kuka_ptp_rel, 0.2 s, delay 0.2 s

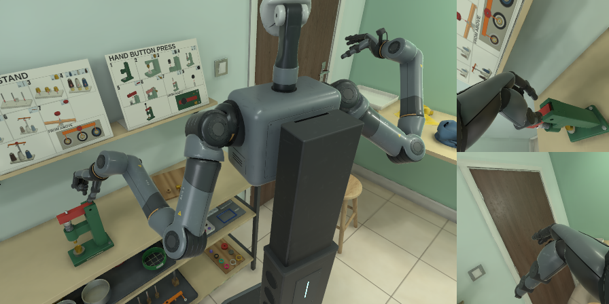R joints -36 38 82 121 -78 62 -143, 314 -502 637, 78 46 -42, 59 -75 29, 96, tips 17 -13 122, 29 106 123, 6 107 125, -18 107 121. L joints -28 25 20 125 1 -63 12, 366 571 254, -2 41 -91, -91 -38 -15, 15, tips 17 -24 123, 25 -67 124, 6 -44 75, -13 -41 66. Torso joints 808. Base. Camera -571 483 946, 75 -38 -54, -46 -89 -1

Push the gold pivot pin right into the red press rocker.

R: PTP_REL {A1 0.01, A2 -0.04, A3 0.02, A4 -0.05, A5 0.04, A6 0.03, A7 -0.07}
L: PTP_REL {A1 1.61, A2 -2.42, A3 -2.17, A4 0.14, A5 3.67, A6 -0.27, A7 1.43}
